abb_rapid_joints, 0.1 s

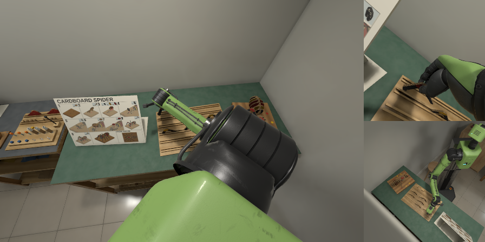R joints 6 27 95 -75 44, 501 -390 142, -2 -3 -100, 75 -66 0, 2, tips 14 37 124, 24 53 125, 6 54 125, -10 42 56. Torso joints 867. Base. Head -52 58. Camera 93 -55 807, 33 -42 -85, -79 -62 0
MoveAbsJ [6.4,26.7,94.5,-74.6,44.2], vmax, fine, tool0;
g_MoveTo 1.5;
Set_thumb [14.5,37.2,124.1];
Set_index [24.2,52.9,125.3];
Set_middle [6.0,54.5,125.1];
Set_ring [-10.0,42.4,56.0];
Set_torso [866.6];
Set_base [0.0,0.0,0.0];
Set_head [-52.0,57.9];

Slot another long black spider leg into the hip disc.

MoveAbsJ [6.4,26.5,93.8,-73.9,44.2], vmax, fine, tool0;
g_MoveTo 0.0;
Set_thumb [16.0,49.4,120.5];
Set_index [22.5,46.7,122.8];
Set_middle [5.5,49.7,123.0];
Set_ring [-9.9,42.4,56.0];
Set_torso [893.0];
Set_head [-51.9,58.0];
